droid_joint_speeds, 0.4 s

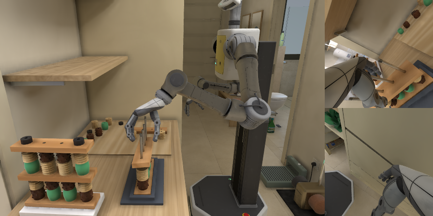R joints -34 17 -26 140 -3 -89 20, 223 -246 842, -38 0 -93, 93 2 -38, 104, tips 9 -10 133, 25 112 135, 7 113 135, -11 113 131. L joints 0 50 15 110 32 -76 0, 527 647 1054, 3 35 -93, -100 -2 -4, 63, tips 12 -11 134, 25 -91 136, 6 -90 135, -11 -91 131. Torso joints 857. Base. Camera 446 1361 1400, 2 -95 -31, -100 -2 -1

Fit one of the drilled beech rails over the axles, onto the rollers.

[0.00, 0.00, 0.00, 0.00, 0.00, 0.00, 0.00, 0.00, 0.000, 0.000, 0.000, 0.000, 0.000, 0.000, 0.000, 0.000, 0.000, 0.000, 0.000, 0.000, 0.14, 0.25, 0.13, 0.12, 0.26, -0.33, 0.06, 0.39, 0.000, 0.000, 0.000, 0.000, 0.000, 0.000, 0.000, 0.000, 0.000, 0.000, 0.000, 0.000, 0.000, 0.000, 0.000, 0.000]
